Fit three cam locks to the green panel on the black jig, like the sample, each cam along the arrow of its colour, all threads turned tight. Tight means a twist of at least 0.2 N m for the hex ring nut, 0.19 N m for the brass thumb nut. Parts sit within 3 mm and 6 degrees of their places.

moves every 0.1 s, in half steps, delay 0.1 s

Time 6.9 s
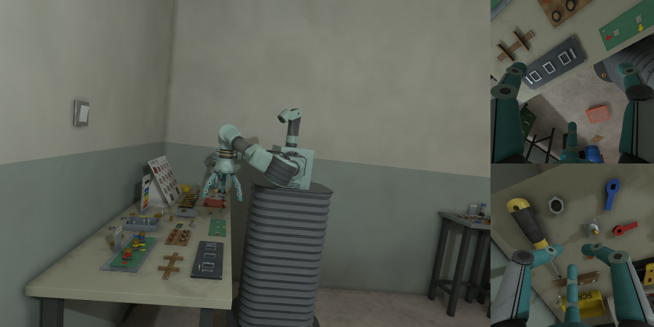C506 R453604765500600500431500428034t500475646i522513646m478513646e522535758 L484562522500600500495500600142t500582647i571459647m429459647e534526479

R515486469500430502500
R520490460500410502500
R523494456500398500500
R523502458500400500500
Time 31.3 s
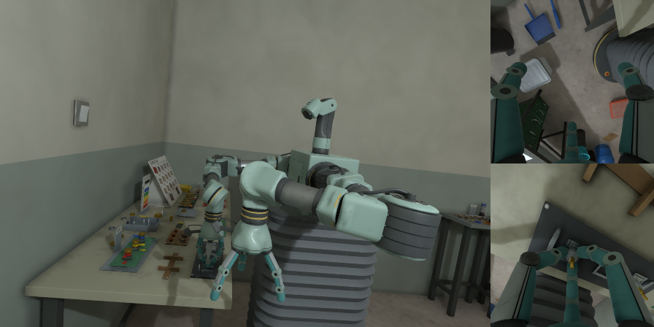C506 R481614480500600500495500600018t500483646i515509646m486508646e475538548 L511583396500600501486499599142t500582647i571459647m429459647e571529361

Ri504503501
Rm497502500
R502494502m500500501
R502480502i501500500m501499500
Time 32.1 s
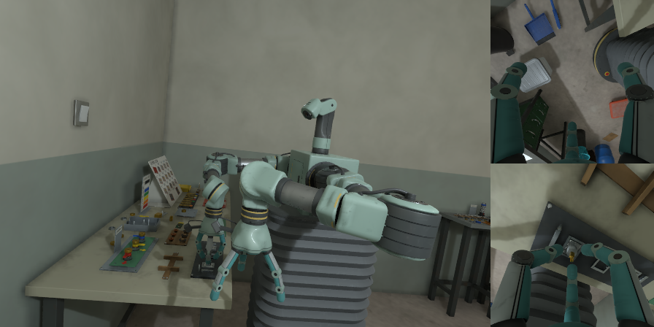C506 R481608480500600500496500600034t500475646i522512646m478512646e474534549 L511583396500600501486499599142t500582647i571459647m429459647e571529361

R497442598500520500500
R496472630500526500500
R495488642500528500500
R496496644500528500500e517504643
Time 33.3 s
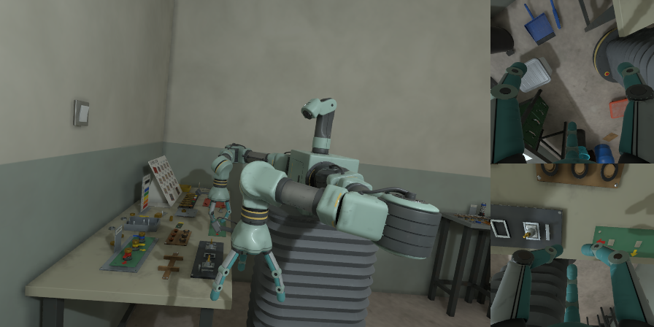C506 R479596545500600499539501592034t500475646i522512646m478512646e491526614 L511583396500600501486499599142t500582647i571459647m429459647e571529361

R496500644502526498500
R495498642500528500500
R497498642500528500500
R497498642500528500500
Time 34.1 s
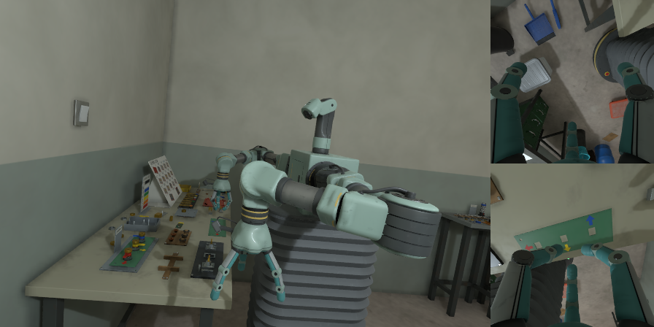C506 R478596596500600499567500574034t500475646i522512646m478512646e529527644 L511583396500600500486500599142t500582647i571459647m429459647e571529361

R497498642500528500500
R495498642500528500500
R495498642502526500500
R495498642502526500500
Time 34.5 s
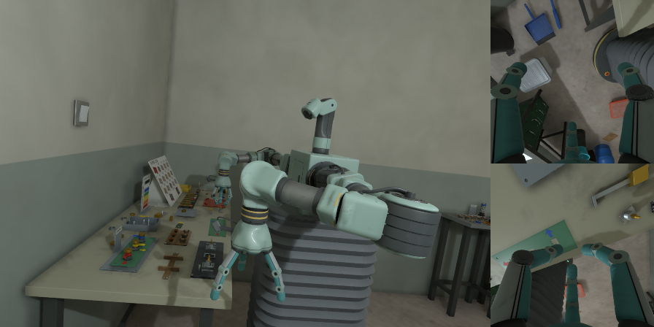C506 R477596625500600499580501560034t500475646i522512646m478512646e544529649 L511583397500600500486500599142t500582647i571459647m429459647e571529361

R497502637502526500500
R497520616502524500500
R499538586502518500500
R499546548502510500500
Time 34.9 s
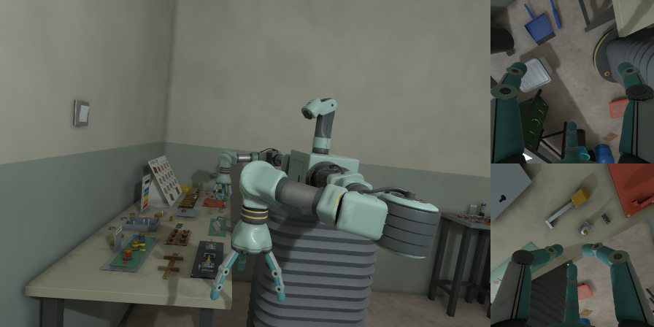C506 R477597646500600499588500548034t500475646i522512646m478512646e547530650 L511583397500600500486500599142t500582647i571459647m429459647e571529361

R500538520502506502500
R502520502
hold
R502498498500500500500
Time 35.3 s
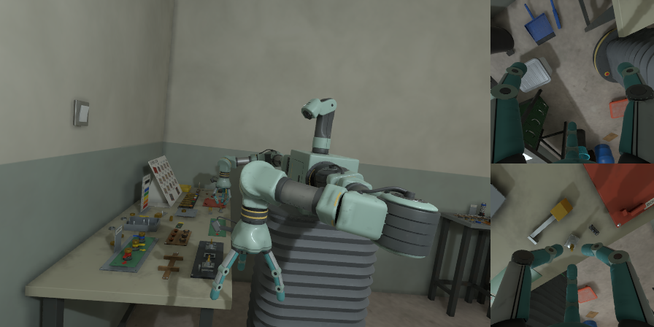C506 R476605652500600500590500543034t500475646i522512646m478512646e546531650 L511583397500600500486500599142t500582647i571459647m429459647e571529361

hold
hold
R500512500
R500528500
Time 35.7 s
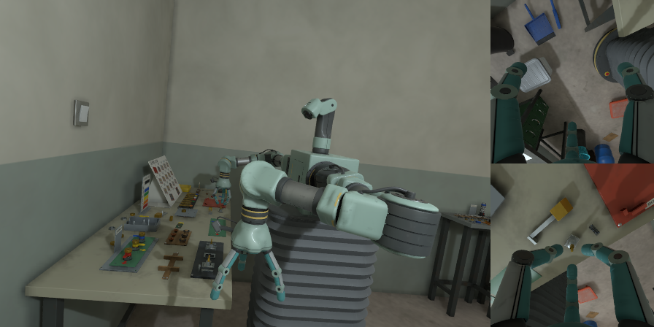C506 R476605652500600500590500543034t500475646i522512646m478512646e546531650 L511583397500600500486500599142t500582647i571459647m429459647e571529361

R500542500
R500544500
R502538498
R502528498
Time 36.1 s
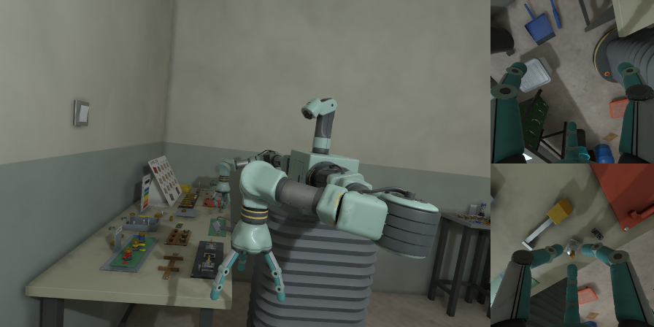C506 R476611652500600500590500543034t500475646i522512646m478512646e544532649 L511583397500600500486500599142t500582647i571459647m429459647e571529361

R502514498
R502504500502500500500
hold
hold
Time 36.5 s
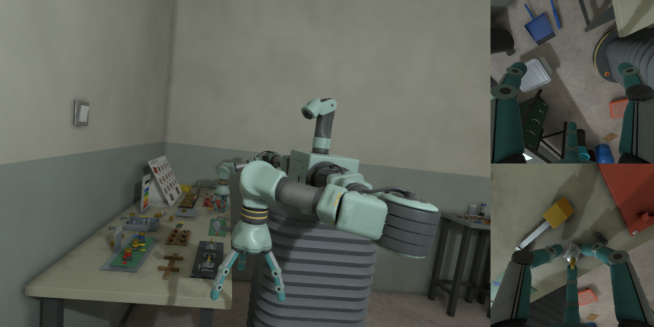C506 R476615652500600500590500543034t500475646i522512646m478512646e543533649 L511583397500600500486500599142t500582647i571459647m429459647e571529361

hold
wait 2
R502496496
hold
hold
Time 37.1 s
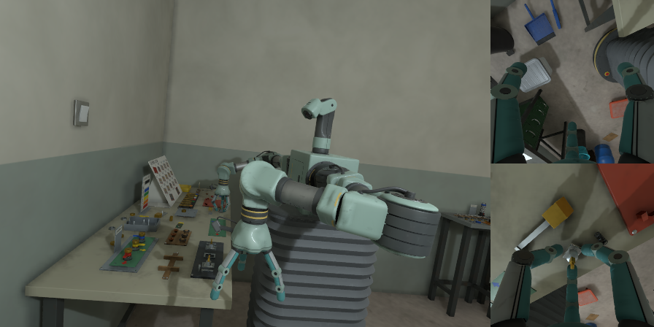C506 R476615652500600500590500543034t500475646i522512646m478512646e543533649 L511583397500600500486500599142t500582647i571459647m429459647e571529361

hold
Rt500503500i497498500m503498500
Rt500504500i496498500m504498500
Ri496498500m504498500
Rt500504500i496498500m504498500
Rt500504500i496498500m504498500
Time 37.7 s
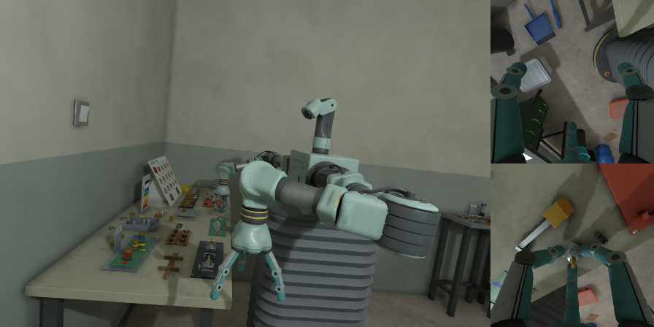C506 R476615652500600500590500543027t500479646i519511647m481511646e543533649 L511583397500600500486500599142t500582647i571459647m429459647e571529361

Rt500504500i496498500m504498500
Rt500504500i496497500m504498500
Rt500504500i496497500m504498500
Rt500504500i495497500m504497500
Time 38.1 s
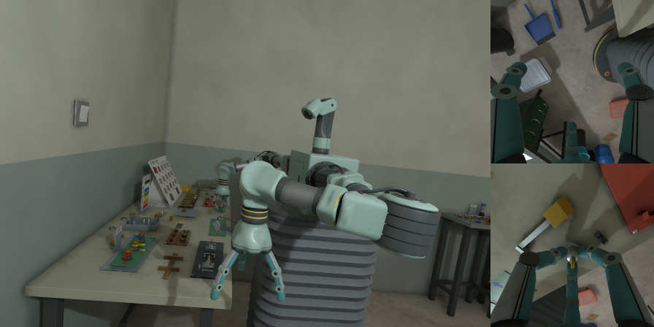C506 R476615652500600500590500543017t500483646i515508647m486508647e543533649 L511583397500600500486500599142t500582647i571459647m429459647e571529361

Rt500500501i499500499m501499499
Rt500511494i484491490m516491490
Rt500523486i470483477m529483477
R502496500t500531478i463479465m537479466
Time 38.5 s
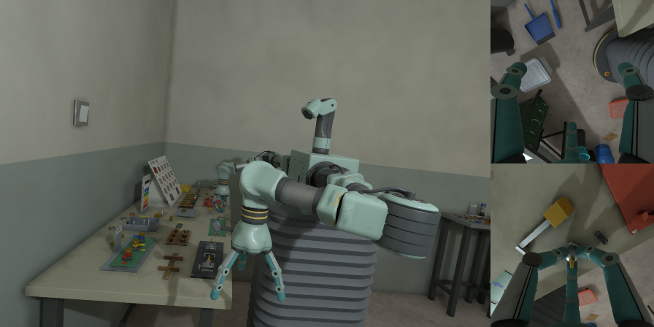C506 R476615652500600500590500543013t500485647i513507647m487507646e543533649 L511583397500600500486500599142t500582647i571459647m429459647e571529361

R502480500
R502456498t500529479i464480466
R500422498i464479467
R501398490500496500500t500528480
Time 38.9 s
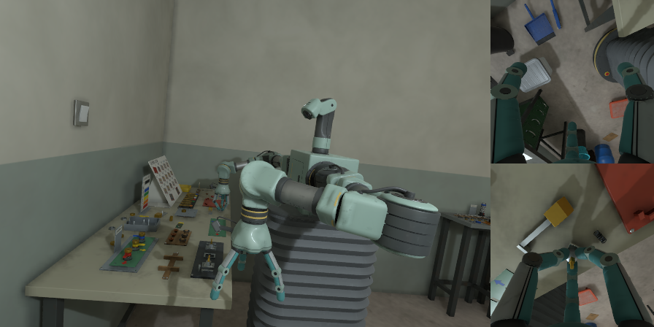C506 R476613652500600500590500543010t500487645i512507646m488507646e544532649 L511583397500600500486500599142t500582647i571459647m429459647e571529361

R502400460500488500500
R505420420500478500500
R507454382500472500500
R507478364500470500500
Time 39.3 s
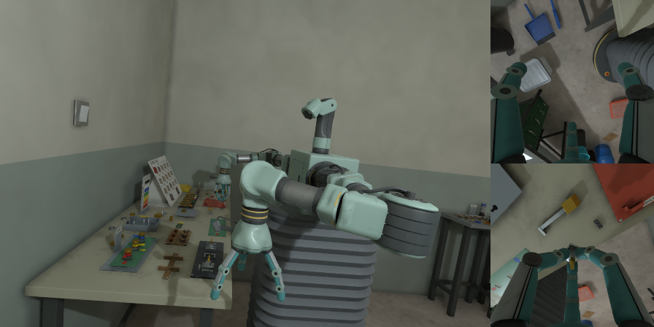C506 R476597646500600500587500549010t500487645i512507646m488507646e547530650 L511583397500600500486500599142t500582647i571459647m429459647e571529361

R508494354498470498500
R508498354498470498500
R508498354498470500500
R510498356498470500500e430492476 Le500500500
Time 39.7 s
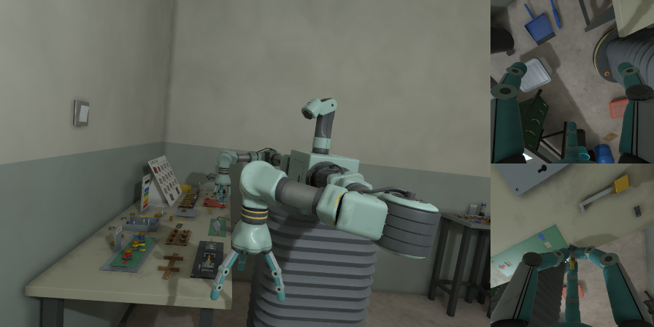C506 R477594621500600501577499564010t500487645i512507646m488507646e541530649 L511583396500600500486500599142t500582647i571459647m429459647e571529361

R508496356498470500500
R508496356498470500500
R508496354498470500500
R510498356500470500500
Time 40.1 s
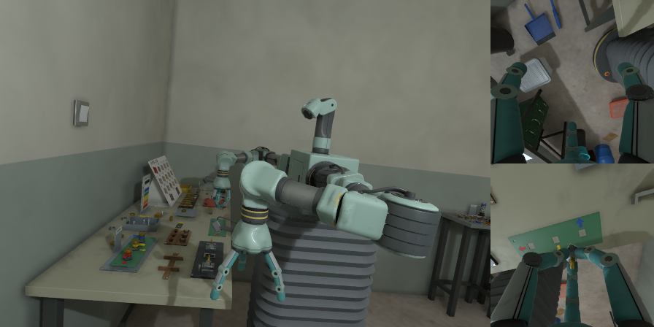C506 R477594595500600500563500577010t500487645i512507646m488507646e528528644 L511583396500600500486500599142t500582647i571459647m429459647e571529361

R508498356500470500500
R508498356500470500500
R508498356498470500500
R508496356498470500500e393502394
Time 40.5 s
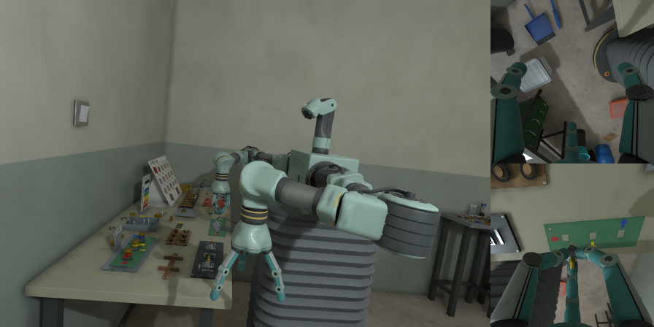C506 R478594569500600501548499588010t500487645i512507646m488507646e508529632 L511583396500600500486500599142t500582647i571459647m429459647e571529361

R510498356498470500500e402498383
R508498356498468500500
R507498358498468500500
R507496358498470500500
